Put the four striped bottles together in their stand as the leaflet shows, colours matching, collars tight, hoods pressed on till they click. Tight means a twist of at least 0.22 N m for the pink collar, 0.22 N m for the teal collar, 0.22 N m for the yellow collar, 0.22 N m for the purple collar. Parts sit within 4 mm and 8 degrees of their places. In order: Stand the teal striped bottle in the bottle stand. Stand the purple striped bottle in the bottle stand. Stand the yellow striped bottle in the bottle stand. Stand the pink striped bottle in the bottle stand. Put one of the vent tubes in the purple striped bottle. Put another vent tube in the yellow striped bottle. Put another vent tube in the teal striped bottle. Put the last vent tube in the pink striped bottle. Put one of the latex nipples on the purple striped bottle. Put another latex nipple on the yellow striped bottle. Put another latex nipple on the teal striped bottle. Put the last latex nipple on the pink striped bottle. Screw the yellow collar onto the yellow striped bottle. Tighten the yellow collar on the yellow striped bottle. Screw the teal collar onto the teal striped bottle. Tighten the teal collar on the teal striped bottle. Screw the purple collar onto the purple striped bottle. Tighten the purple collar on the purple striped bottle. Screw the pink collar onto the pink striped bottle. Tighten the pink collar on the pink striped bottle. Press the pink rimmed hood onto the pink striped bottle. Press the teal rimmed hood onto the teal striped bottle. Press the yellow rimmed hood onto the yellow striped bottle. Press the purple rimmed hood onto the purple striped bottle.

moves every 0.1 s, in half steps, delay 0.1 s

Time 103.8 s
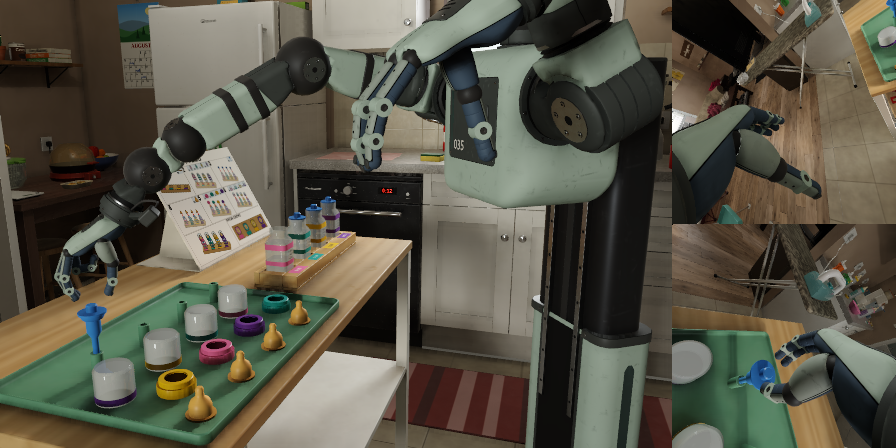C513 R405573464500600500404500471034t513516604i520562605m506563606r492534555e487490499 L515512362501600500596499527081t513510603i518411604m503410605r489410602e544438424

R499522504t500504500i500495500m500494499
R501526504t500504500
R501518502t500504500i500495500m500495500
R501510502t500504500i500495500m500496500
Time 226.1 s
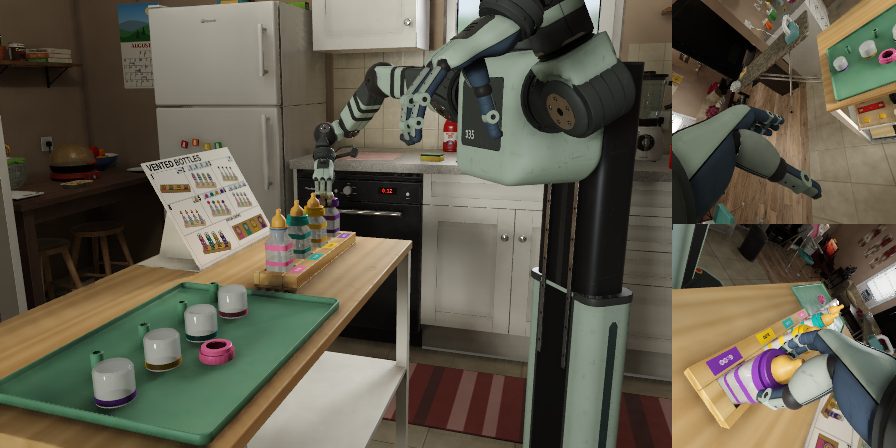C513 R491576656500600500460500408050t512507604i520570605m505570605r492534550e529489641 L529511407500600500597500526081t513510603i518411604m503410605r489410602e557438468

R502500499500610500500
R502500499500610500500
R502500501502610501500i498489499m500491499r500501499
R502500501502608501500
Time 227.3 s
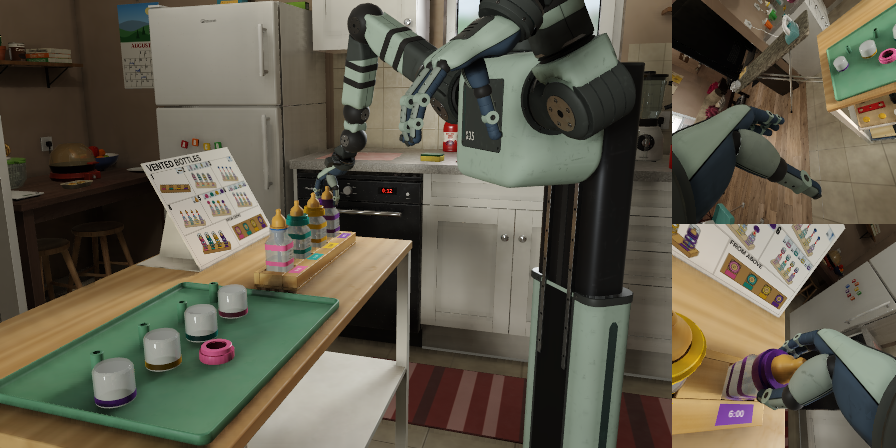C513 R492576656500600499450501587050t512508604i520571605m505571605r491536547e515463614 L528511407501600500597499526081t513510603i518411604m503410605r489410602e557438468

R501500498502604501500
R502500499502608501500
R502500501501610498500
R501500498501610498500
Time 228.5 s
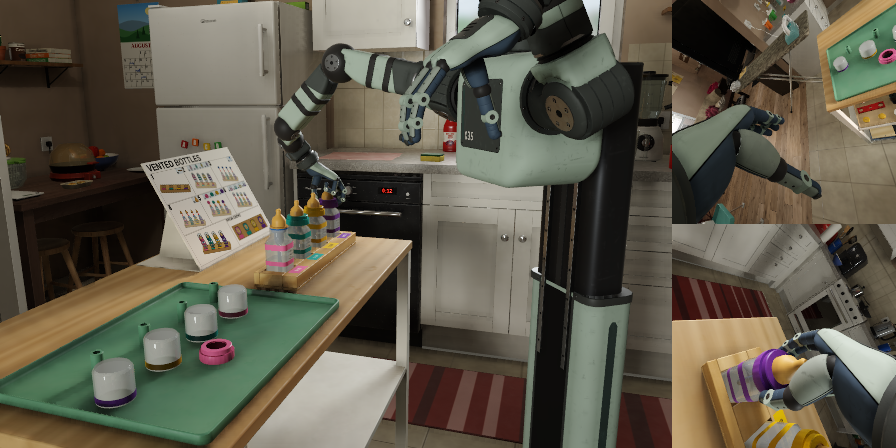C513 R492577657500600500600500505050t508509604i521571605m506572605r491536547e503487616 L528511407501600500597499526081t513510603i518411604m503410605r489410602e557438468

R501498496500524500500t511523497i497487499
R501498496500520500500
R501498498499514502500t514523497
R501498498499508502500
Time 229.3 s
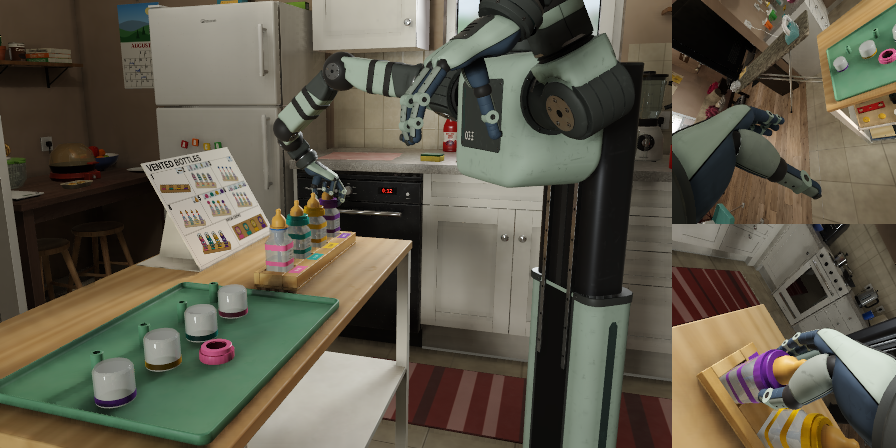C513 R492577657500600500599500489050t513509604i521571605m506572605r491536547e504489617 L529511407501600500597499526081t513510603i518411604m503410605r489410602e557438468

Rt496499500i501500500m501500500
Rt495499500i500501500m500501500
Rt496499500i500501500
Rt498499500m499500500
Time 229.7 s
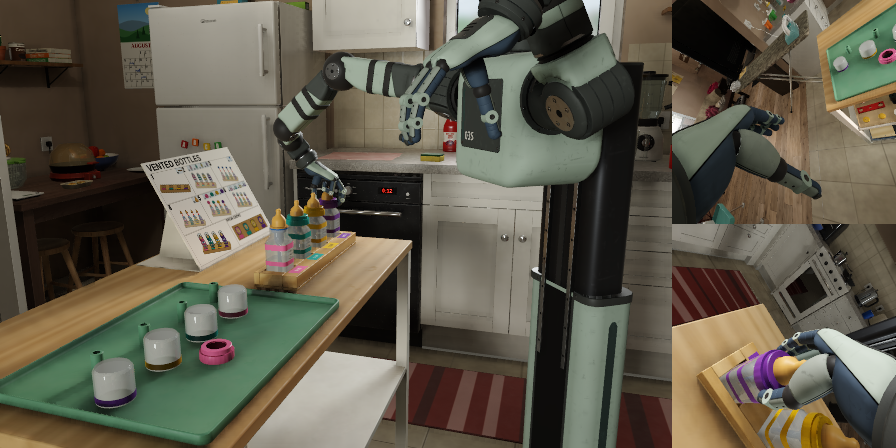C513 R492577657500600500599500488053t509507604i522572605m507574605r491536547e504489617 L528511407501600500597499526081t513510603i518411604m503410605r489410602e557438468

Rt499499500i500501500m500501500
Rt500495500i500505500m500505500
Rt502492500i499508500m500508500r500499504
R502486499t503490500i499509500m499509500
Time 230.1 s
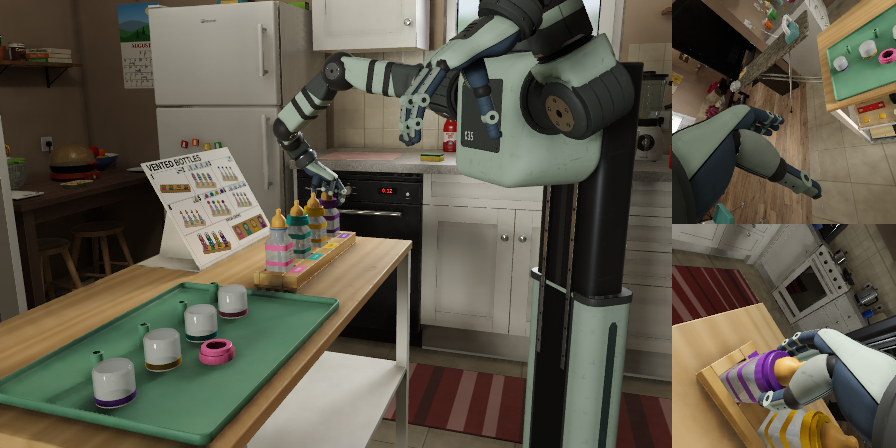C513 R492577656500600500599500488060t508504605i522575606m506577606r491536547e504489617 L528511407501600500597499526081t513510603i518411604m503410605r489410602e557438468

R503462497t503494500i498506500m499505500r500499504
R500440481500492500500t502497500i499502500m499501500r500499504
R493430456500478500500t502500500m500499500r501499504
R484438428500464500500t501500500
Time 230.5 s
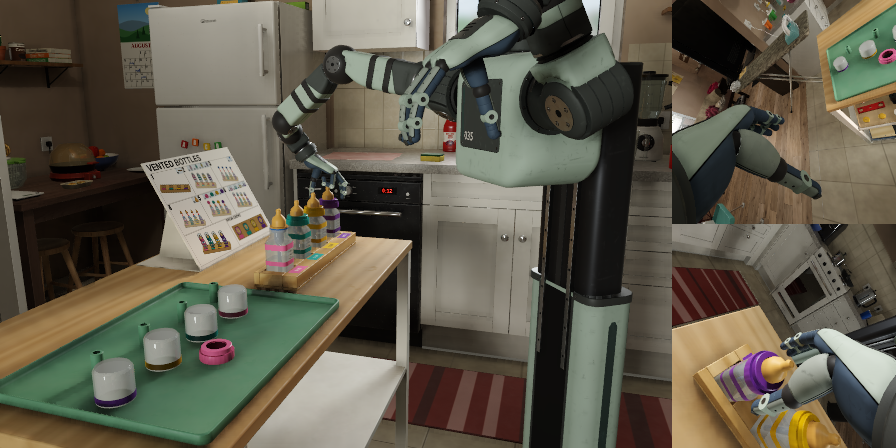C513 R491568654500600500600500492074t511496605i520583606m505583606r491535553e505479614 L528511407501600500597499526081t513510603i518411604m503410605r489410602e557438468

R479458406500450500500r500499502
R477476392500440500500
R475484390500434500500
R473486389500432500500
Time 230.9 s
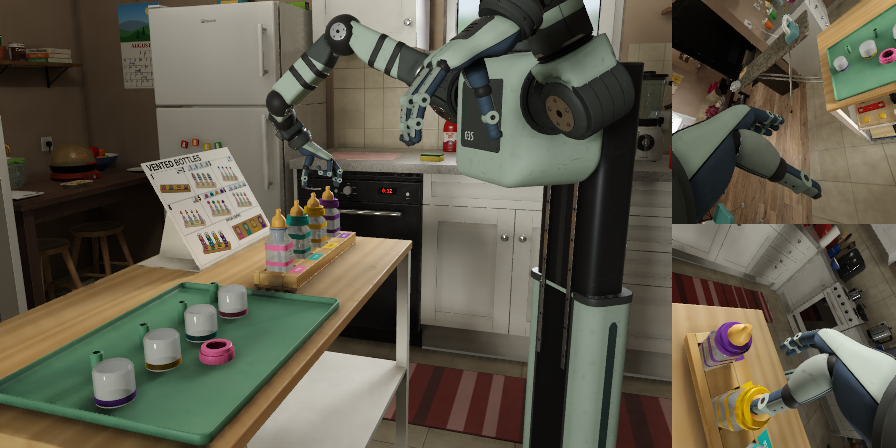C513 R486560634500600500595500531073t512497605i520582606m506583606r491534555e506465601 L528511407501600500597499526081t513510603i518411604m503410605r489410602e557438468

R473486389500430500500e500460412
R475486390500428500500
R475484390498426499500
R473484389498424499500
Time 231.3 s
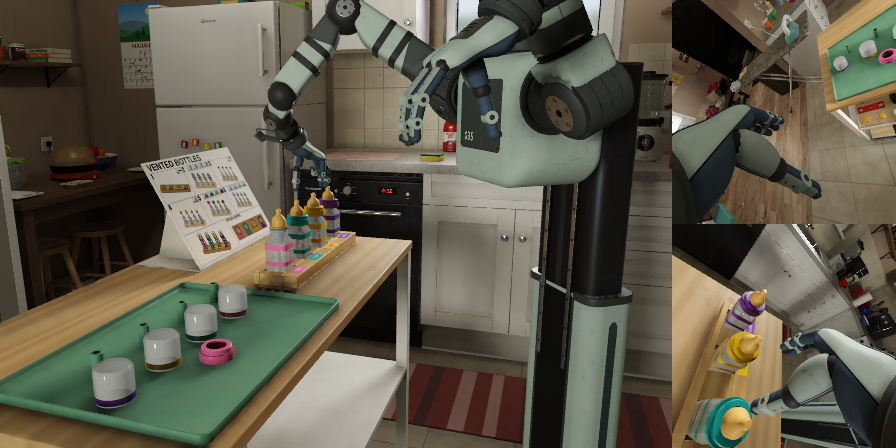C513 R480557608500600500561500579073t512497605i520582606m506583606r491533555e507457583 L528512407501600500597499526081t513510603i518411604m503410605r489410602e557438468

R473486389500422500500
R475490392500420500500
R475494392498420501500
R473500391498418501500
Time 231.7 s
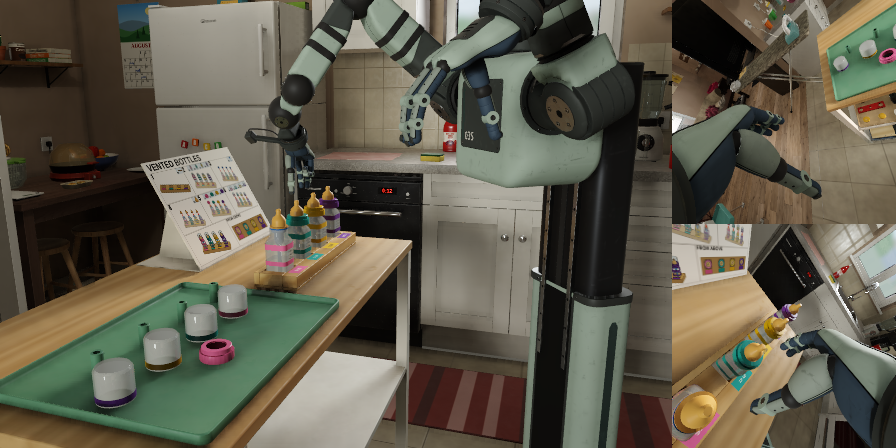C513 R475555587500600501514499599073t512497605i520582606m506583606r491533555e513452566 L529512407501600500597499526081t513510603i518411604m503410605r489410602e557438468

R473506391500418500500
R472512393500418500500
R473520396498420499500
R475528398498422501500
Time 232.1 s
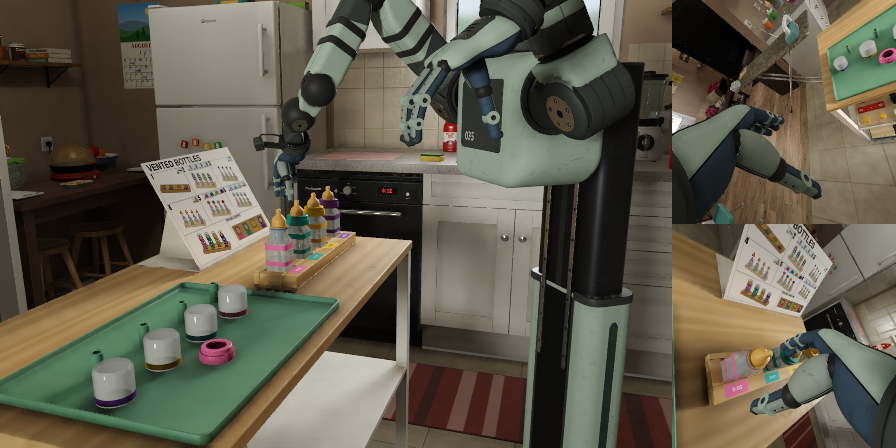C513 R468557560501600501448500585073t512497605i520582606m506583606r491533555e517453553 L529512406501600500597499526081t513510603i518411604m503410605r489410602e557438468

R474536400498422501500
R474542400499424502500e483534474
R474546402499428502500e471540485
R475550404498430499500e463546497
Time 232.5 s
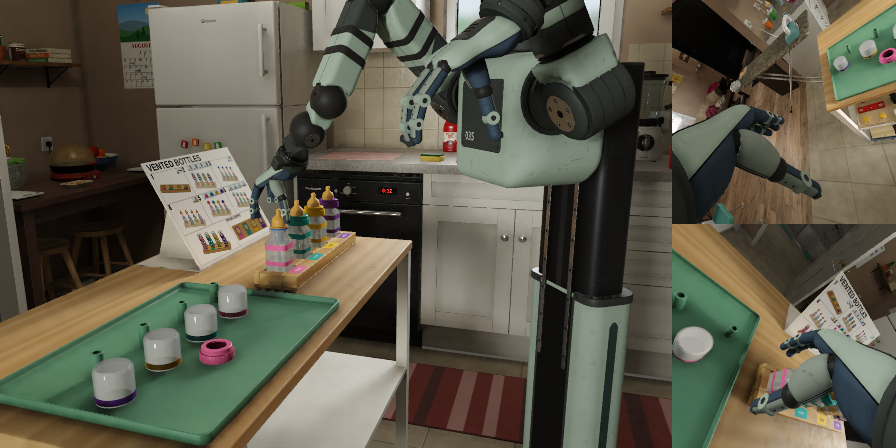C513 R464565541500600501414500550073t512497605i520582606m506583606r491533555e514459546 L529512406501600500597499526081t513510603i518411604m503410605r489410602e557438468

R475550404498430499500e460550500
R474550406498430501500
R474548406499432502500
R476550407499434502500e469560493
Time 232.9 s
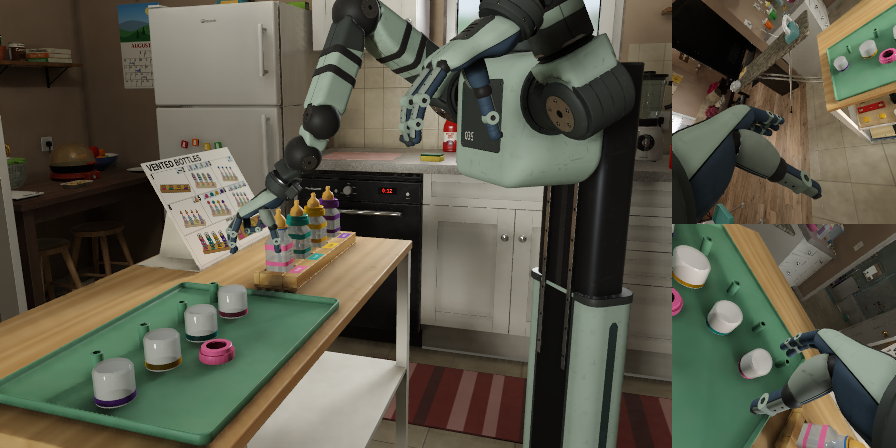C513 R459576520500600500400500501073t512497605i520582606m506583606r491533555e508469544 L528512406501600500597499526081t513510603i518411604m503410605r489410602e557438468

R475550404498434499500e464568501
R474550406498436499500e470574495
R474548408500440500500e479580485
R477546411500444500500e482586490
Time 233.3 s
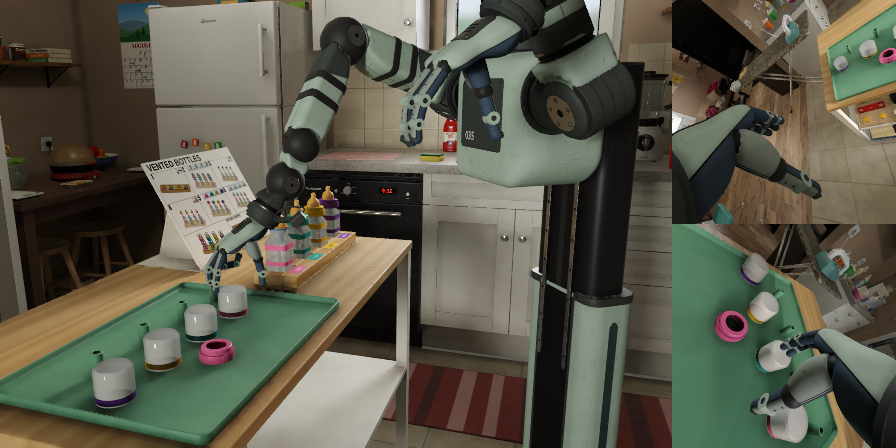C513 R454587498500600501411500455073t512497605i520582606m506583606r491533555e502484542 L528512406500600500597499526081t513510603i518411604m503410605r489410602e557438468

R479542418498450499500e486592490
R483536434498460501500
R487528448499470502500
R491518468500480500500
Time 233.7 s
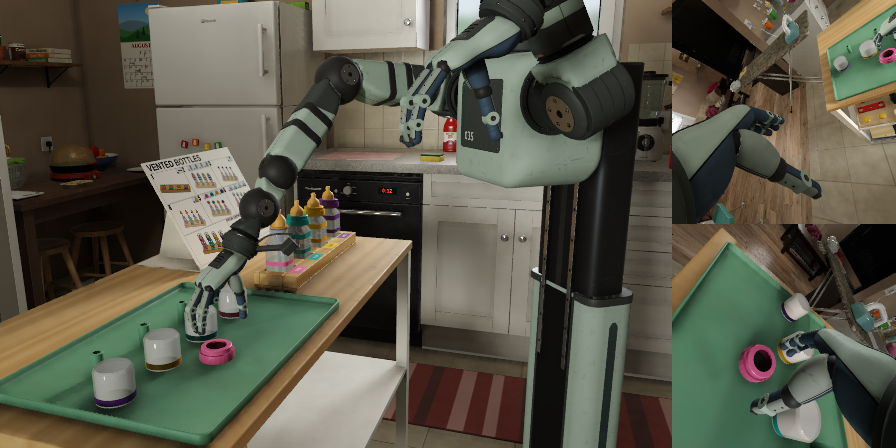C513 R449595482500600500430500428073t512497605i520582606m506583606r491533555e501501539 L528512406501600500597499526081t513510603i518411604m503410605r489410602e557438469

R498506487
hold
hold
hold
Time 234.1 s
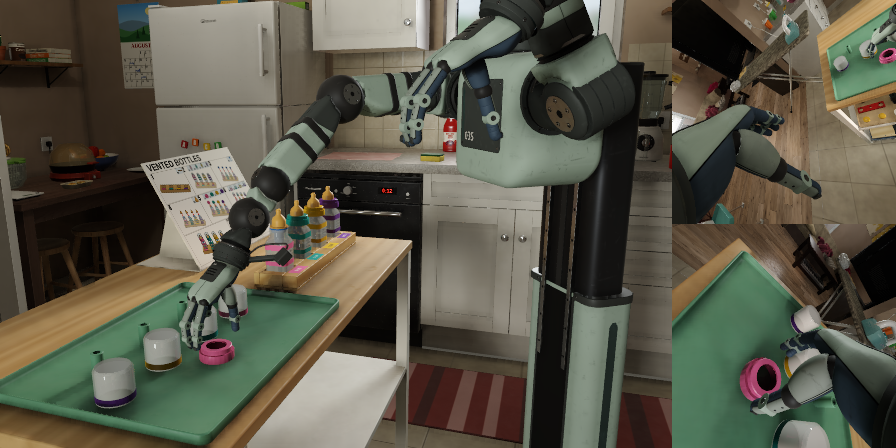C513 R448597478500600500435501424073t512497605i520582606m506583606r491533555e502504538 L529512406500600500597499526081t513510603i518411604m503410605r489410602e558438469

hold
R501498504
R500498506
R500498506
hold
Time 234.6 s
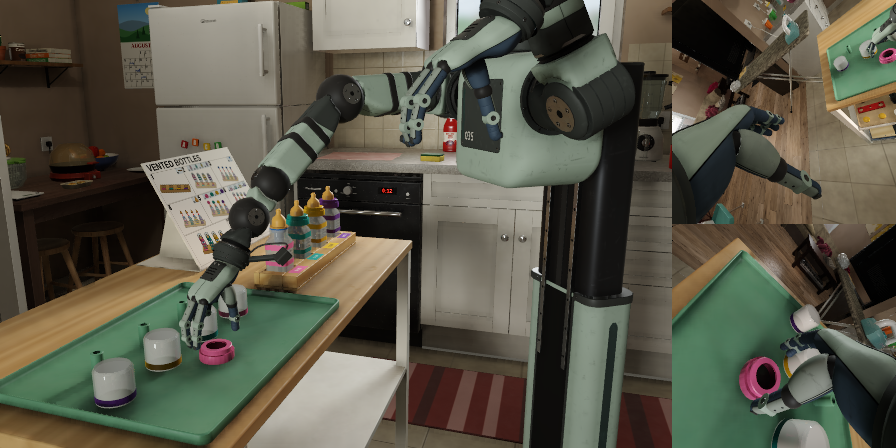C513 R448597479500600500435500424073t512497605i520582606m506583606r491533555e502504539 L529512406501600500597499526081t513510603i518411604m503410605r489410602e557438469

hold
R503516505t500501500
R504532507t500504500i500496500m500496500
R505536506t500504500
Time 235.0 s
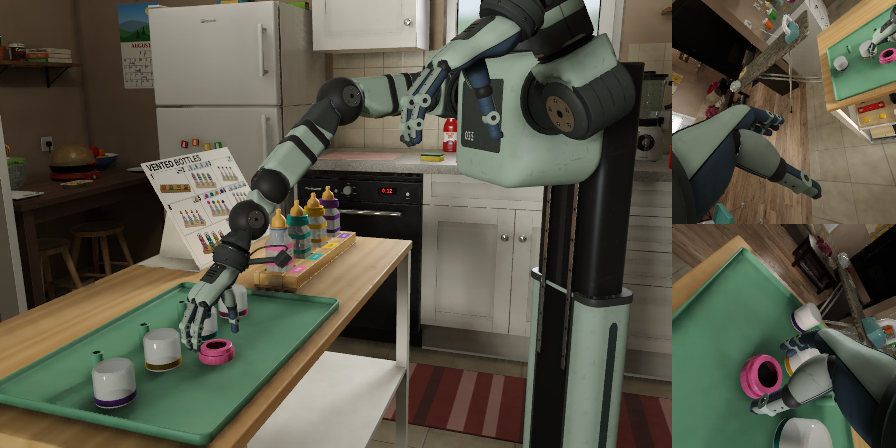C513 R448601479500600500435501424071t512498605i520581606m506582606r491533555e502507539 L529512406500600500597499526081t513510603i518411604m503410605r489410602e557438469

R503528503t500504500i500496500m500496500
R503516503t500504500i500496500m500496500
Rt500504500i500496500m500495500
Rt500504500i500496500m500495500
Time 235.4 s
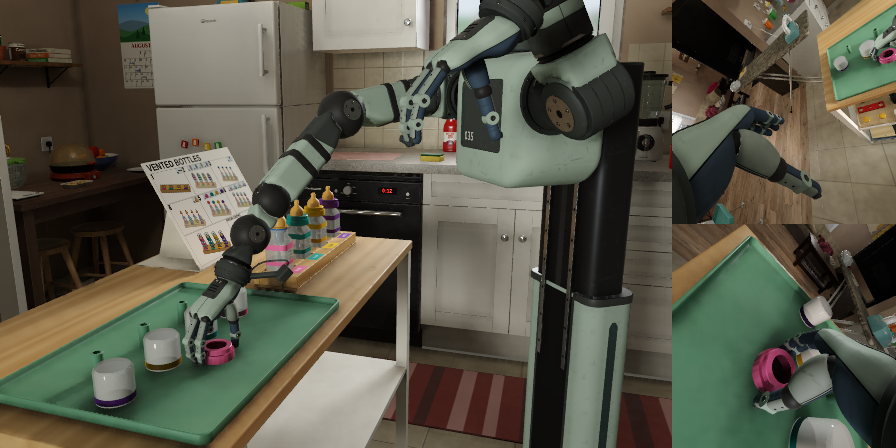C513 R448605480500600500435501424059t512504605i520575606m505575606r491533555e502511539 L529512406501600500597499526081t513510603i518411604m503410605r489410602e557438469

Rt500504500i500496500m500495500
Rt500504500i500496500m500495500
Rt500504500i500496500m500495500
Rt500499500i499500500m500500499
R503498503t501507500i499498500m500497499r500500499
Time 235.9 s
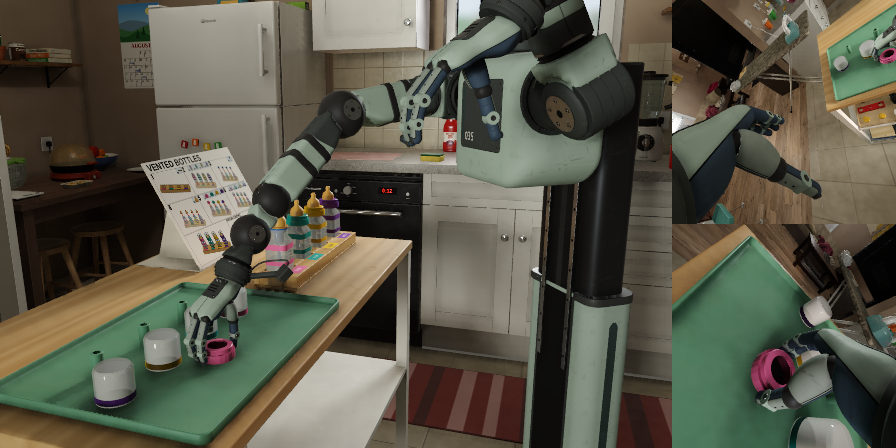C513 R448605480500600500435500424053t512505605i520571606m505571606r491533555e502511539 L529512406501600500597499526081t513510603i518411604m503410605r489410602e557438469

Rt501516499i499494500m500493499r500500498
R503494503t501523497i500490499m500489498r500500497
R501474504500498500500
R501450511500496500500t501522497i499488499m500488498r500500498
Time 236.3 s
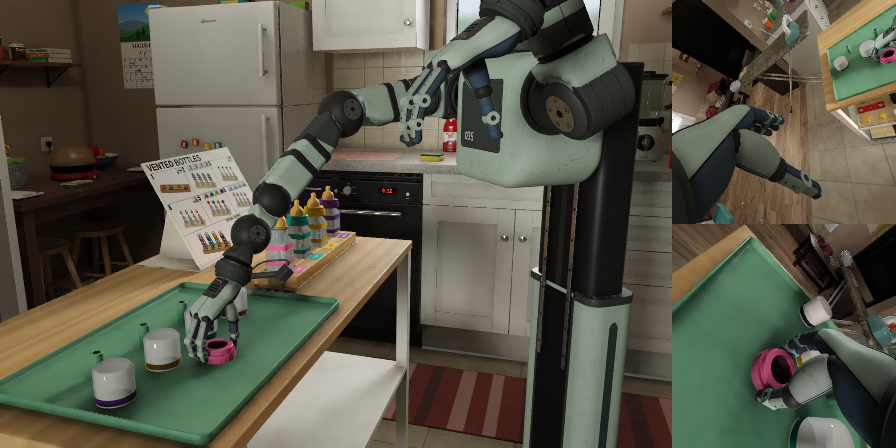C513 R448603480500600500435500424050t512508605i520571605m505571605r491534553e502509539 L529512406501600500597499526081t513510603i518411604m503410605r489410602e557438469

R506430533500486500500r500500498
R512424558500474500500r500500498
R515432582498460499500r500500498
R520444598499448498500
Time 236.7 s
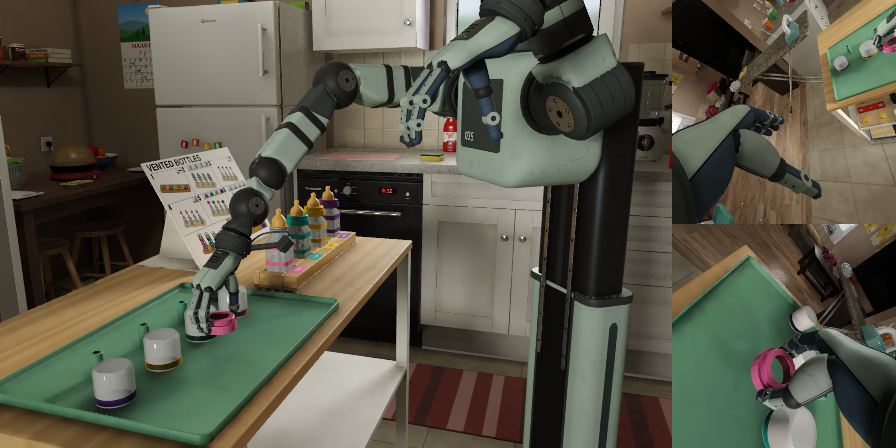C513 R450588490500600500450500414050t512508605i520571605m505571605r491534550e498491547 L529512406500600500597499526081t513510603i518411604m503410605r489410602e557438469

R520450606501440498500r500501498
R520450606500436500500
R522452605501434498500
R522452605501432498500r500501499
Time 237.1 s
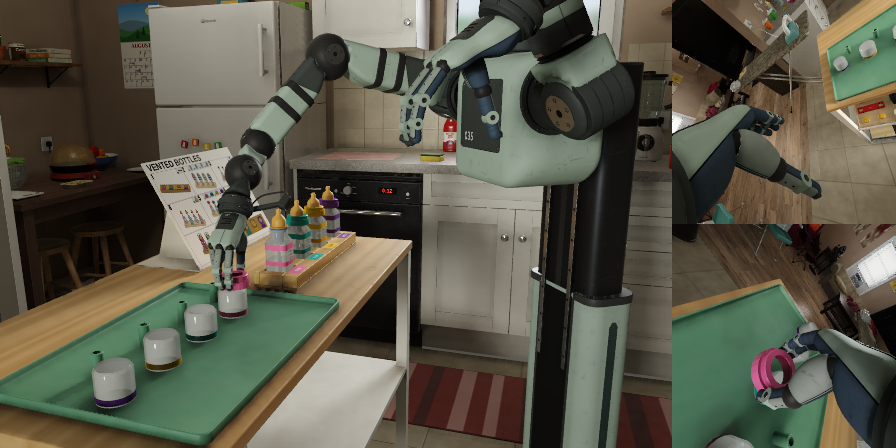C513 R453579509499600500486500401050t512508605i520571605m505571605r491534549e496482562 L528512407501600500597499526081t513510603i518411604m503410605r489410602e557438468

R522452607501430498500
R521454609501428498500
R521454609501428498500r500501499
R519456608501428498500
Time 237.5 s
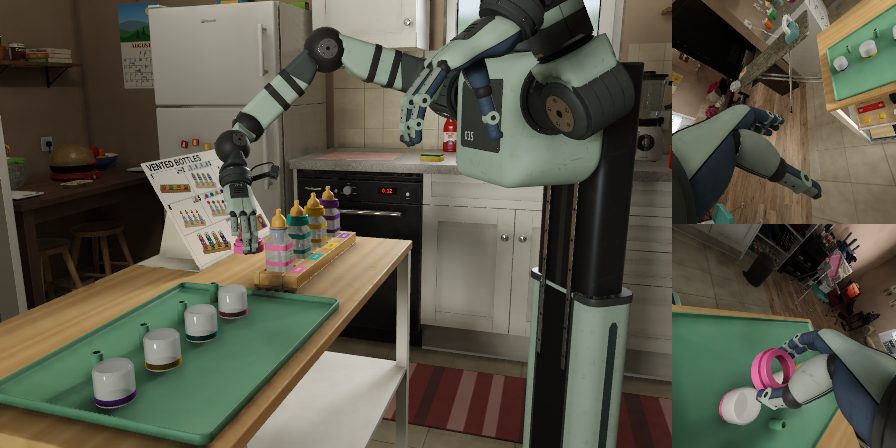C513 R457569531500600500536500407050t512508605i520571605m505571605r491535548e495480573 L529512407501600500597499526081t513510603i518411604m503410605r489410602e558438468

R521458609501428498500
R522462611502430501500
R522468611502430501500
R522476611502432499500
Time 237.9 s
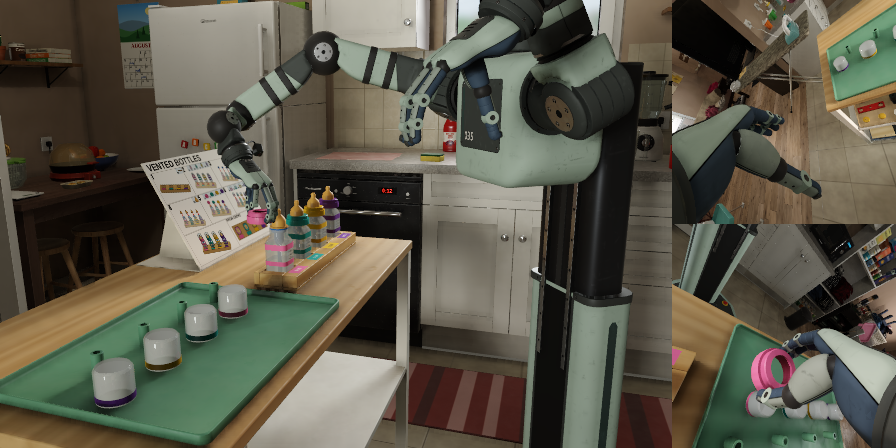C513 R460561553499600499577500436050t512508605i520571605m505571605r491536547e494481583 L528511407501600500597499526081t513510603i518411604m503410605r489410602e557438468

R520488605502440499500e500510535
R518498591501450498500e504498520
R518504572501460498500e502498507
R515506555502472499500e499502498
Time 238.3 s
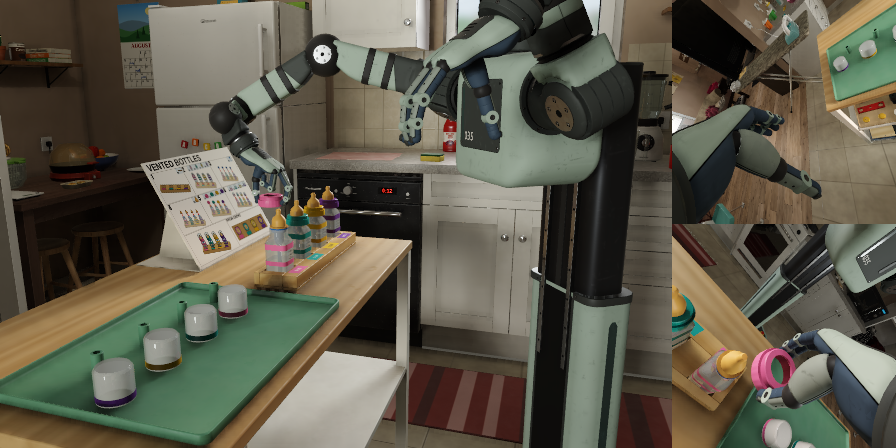C513 R463559574500600499596500472050t512508605i520571605m505571605r491536547e495481588 L528512407501600500597499526081t513510603i518411604m503410605r489410602e558438468

R510506530502486501500e497504497
Re498504499
hold
hold
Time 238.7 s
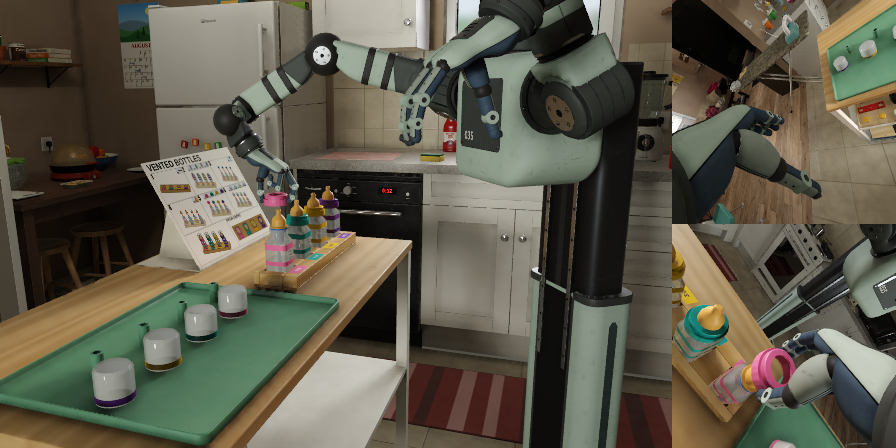C513 R464560579500600500598500481050t512508605i520571605m505571605r491536547e495481587 L528512407501600500597499526081t513510603i518411604m503410605r489410602e557438468

hold
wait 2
R505500497
hold
hold
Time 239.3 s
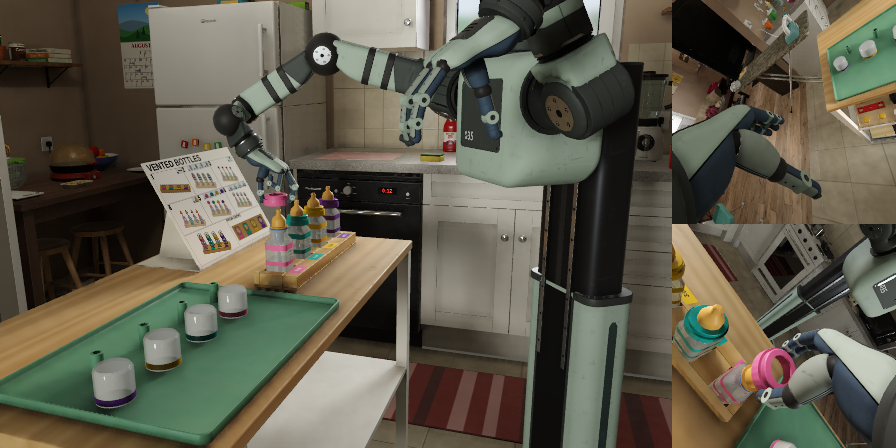C513 R465560579500600500598500481050t512508605i520571605m505571605r491536547e495481586 L528511407501600500597499526081t513510603i518411604m503410605r489410602e557438468

hold
R507510496e499502491
R508526494e497504482
R507540496
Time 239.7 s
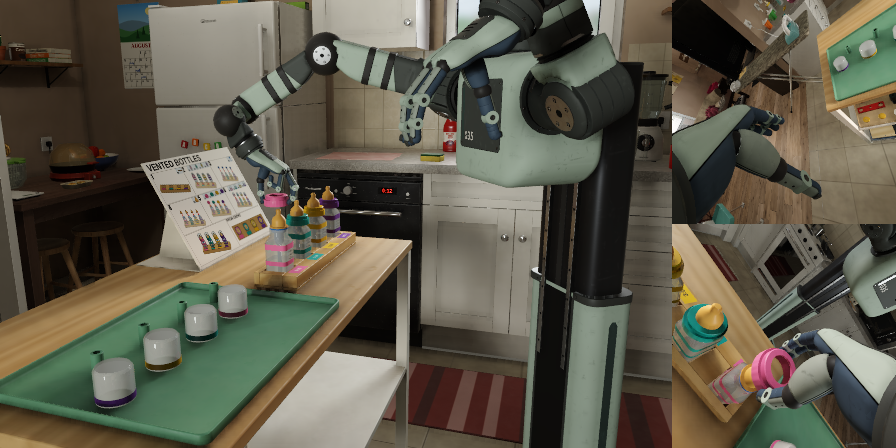C513 R465562578500600500598500480050t512508605i520571605m505571605r491536547e494481584 L528511407501600500597499526081t513510603i518411604m503410605r489410602e558438468

R505548497
R502544499
R502536501
R502526501
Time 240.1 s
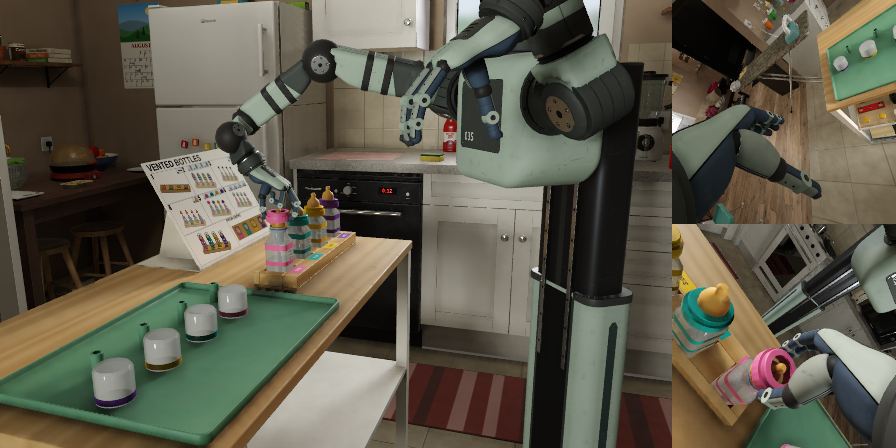C513 R465571578500600500598500480050t512508605i520571605m505571605r491536547e493487582 L528511407501600500597499526081t513510603i518411604m503410605r489410602e558438469

R502520499
R502514499
R504512499
R504508501
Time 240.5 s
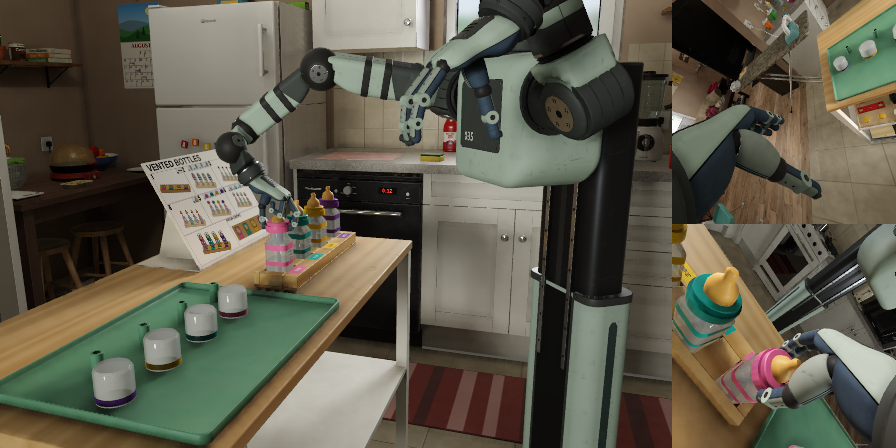C513 R465576578500600500598500480050t512508605i520571605m505571605r491536547e492490582 L529511407501600500597499526081t513510603i518411604m503410605r489410602e558438469

hold
hold
hold
R502504501500528500500
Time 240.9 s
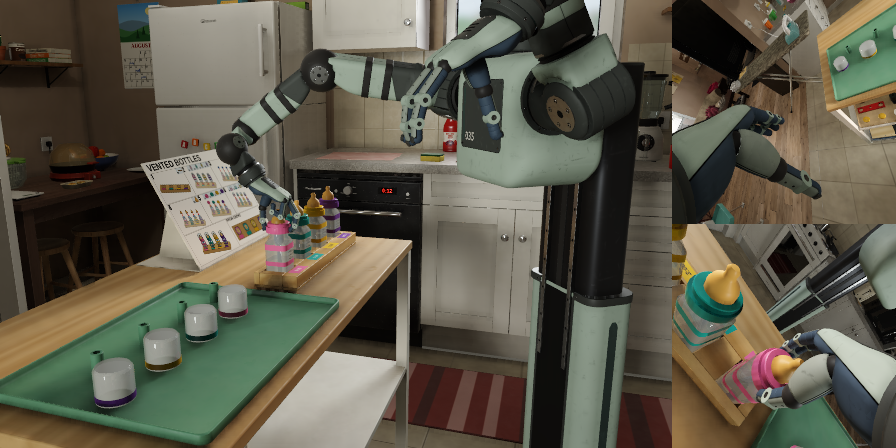C513 R465576578499600500598500481050t512508605i520571605m505571605r491536547e492490582 L529512407500600500597499526081t513510603i518411604m503410605r489410602e557438468

R504506501500558500500
R504506501498584499500
R504506501498602499500
R504506501498610499500
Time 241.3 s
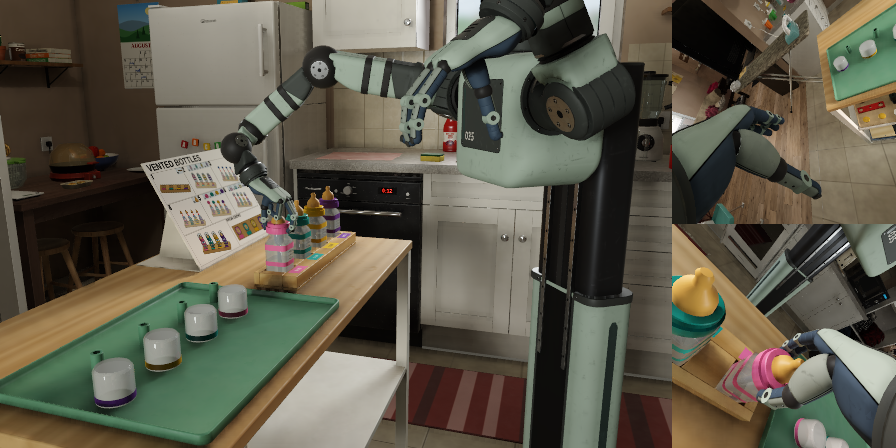C513 R465576578500600500580500439050t512508605i520571605m506570605r491536547e494485592 L529512407501600500597499526081t513510603i518411604m503410605r489410602e557438468

R504506499500612500500
R502506499500612500500
R502506499498614499500
R502506499498614499500
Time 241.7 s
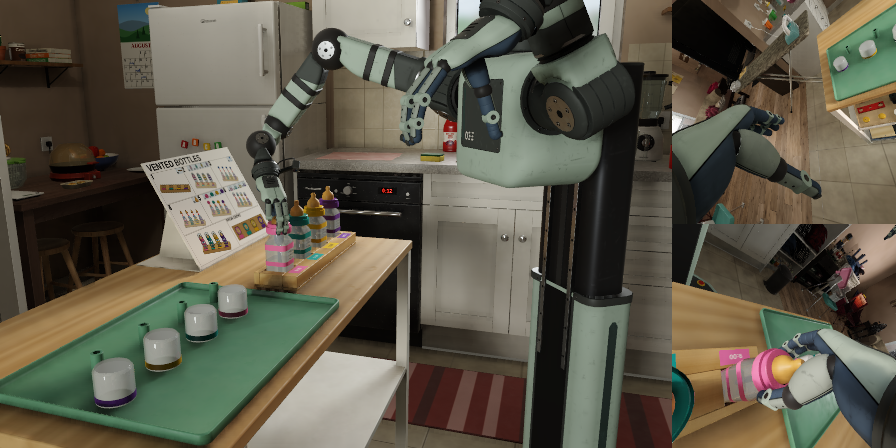C513 R465576578500600500511500401050t511507605i520570605m506570605r491536547e500474599 L529511407500600500597499526081t513510603i518411604m503410605r489410602e557438468

R502508499498612499500
R502508499500612500500
R502508499500612500500
R502508499498610499500
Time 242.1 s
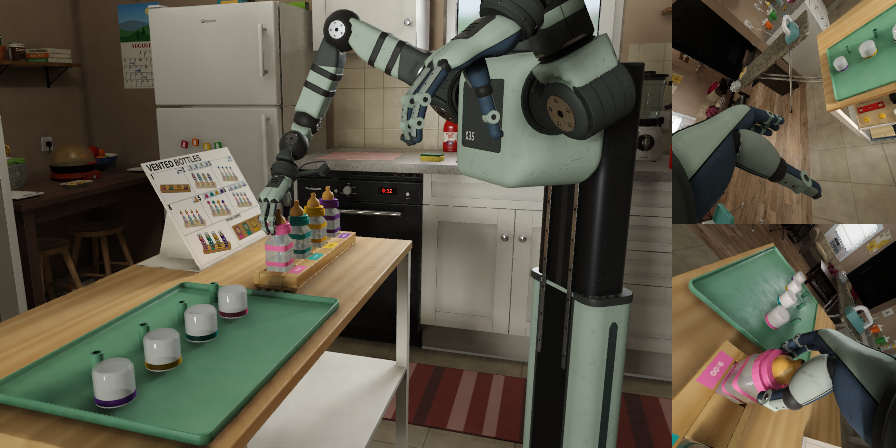C513 R465576578500600500428500431050t510507604i520569605m506570605r491536547e506465600 L529511407500600500597500526081t513510603i518411604m503410605r489410602e557439468

R502508499498608499500t505523497i499491499m499490499
R502508499500598500500e492484439
R503508497500588500500e487492425
R502508499500582500500
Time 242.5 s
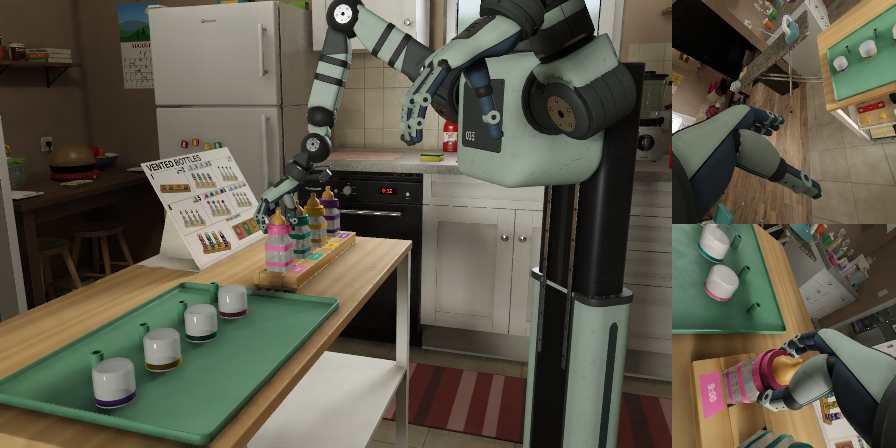C513 R465576578500600500400500494050t511507604i520570605m505570605r491536547e505460588 L529511407500600500597499526081t513510603i518411604m503410605r489410602e557438468

R502508499500582500500
R502508499500584500500
R502508499500590500500
R502508499500600500500
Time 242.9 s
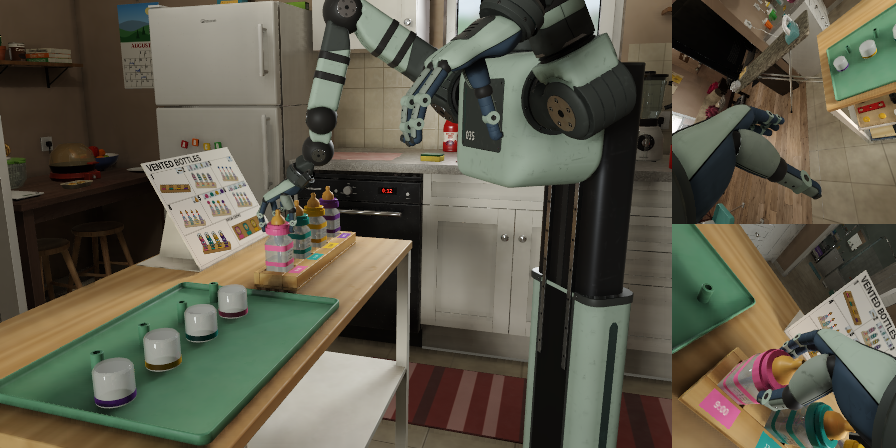C513 R465576578500600500411500545050t511507604i520570605m505570605r491536547e504462568 L529512406500600500597499526081t513510603i518411604m503410605r489410602e557438468

R502508499500608500500
R501508498500612500500
R501508496500612500500
R503508497500612500500
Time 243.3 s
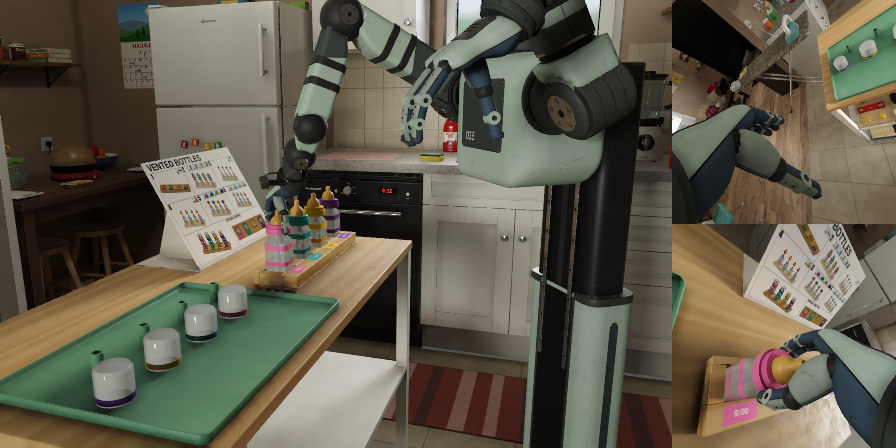C513 R465576578500600500468500595050t511508604i520570605m505570605r491536547e502469560 L529512406500600500597500526081t513510603i518411604m503410605r489410602e557438468

R502508499498612499500
R501508498498612499500
R501508498498602499500
R501506498498580499500
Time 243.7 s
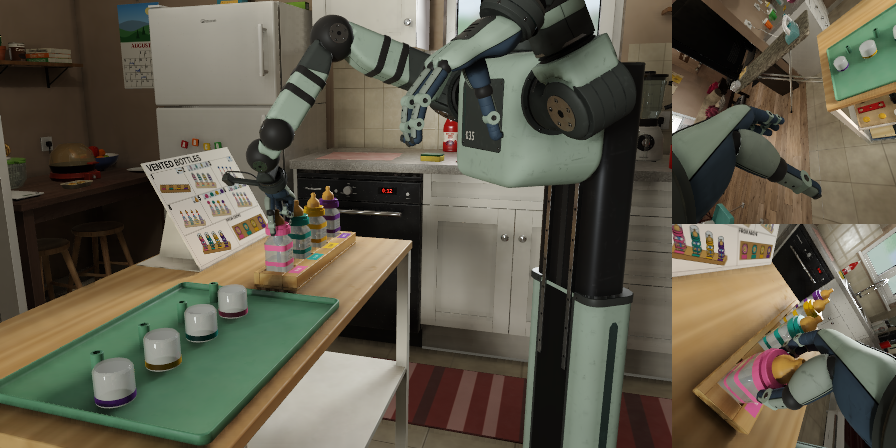C513 R465576578500600500554500584050t512508604i520571605m505570605r491536547e496479563 L529511406500600500597499526081t513510603i518411604m503410605r489410602e557438468

R501506498498552499500
R502506499500526500500
hold
hold
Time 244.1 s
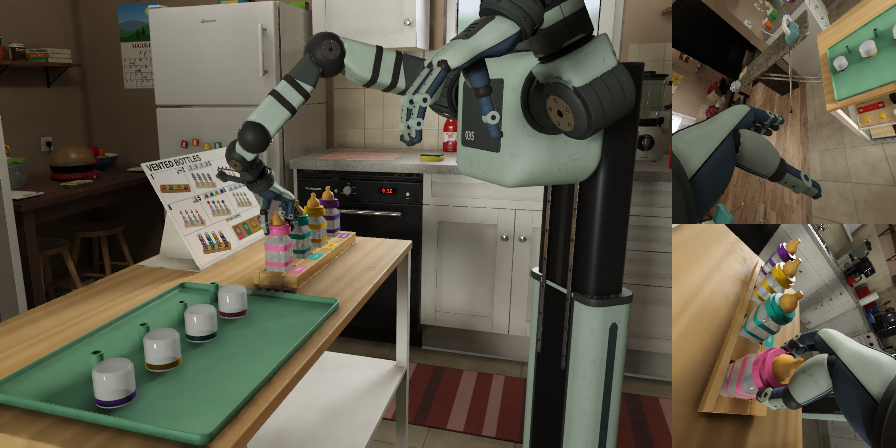C513 R466576578500600501572499569050t513508604i520571605m505570605r491536547e495483565 L529511407500600500597499526081t513510603i518411604m503410605r489410602e557438468

R500506500498500501500
hold
hold
Rt501512499i500493500m500494499
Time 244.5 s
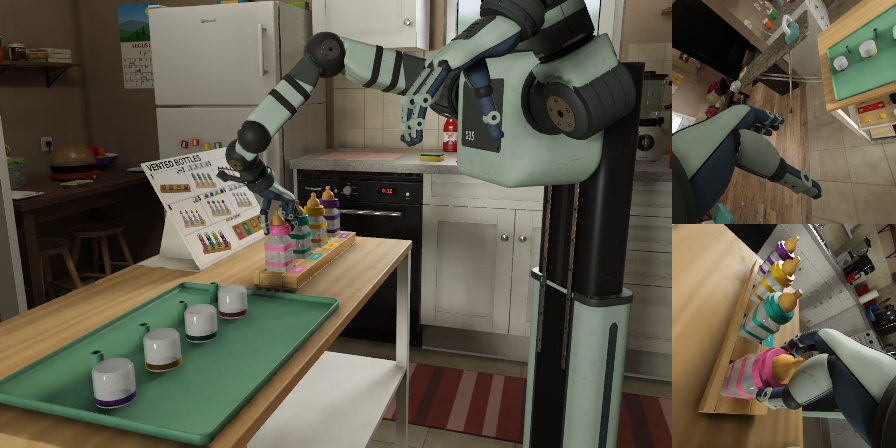C513 R466576578500600500573500569050t513508604i520571605m505570605r491536547e495483565 L529511407500600500597500526081t513510603i518411604m503410605r489410602e557438468

Rt500501500i500499500m500499500
Rt500499500i500501500m500501500
hold
Rt500499500i500501500
Rt500499500m500501500
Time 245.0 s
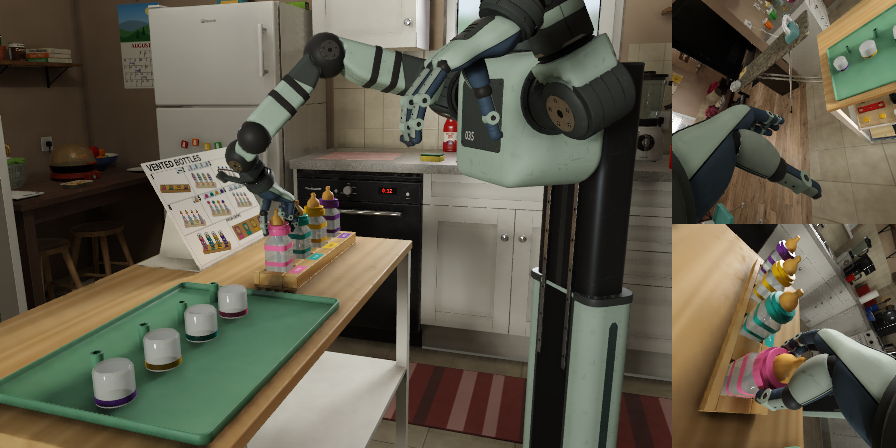C513 R465577578500600500572500569054t513506604i520573605m505572605r491536547e494483565 L528512407501600500597499526081t513510603i518411604m503410605r489410602e557438468

Rt500495500i500504500m500504500
R504500501500496500500t500492500i500507500m500509500r500499504
R504500501500474500500t500491500i500508500m500509500
R502498501500448500500t500495500r500499504
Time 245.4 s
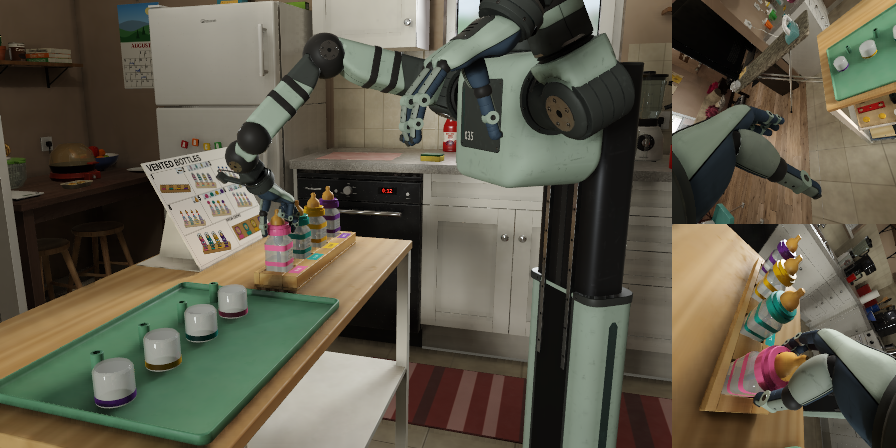C513 R465577578500600500570500571066t513501604i520579605m505578606r491535549e495482565 L529511407501600500597499526081t513510603i518411604m503410605r489410602e557438468

R502496501500422500500i500502500m501502500r500499504
R504496501500404500500r500499504
R504498501500396500500
R501498502499396502500
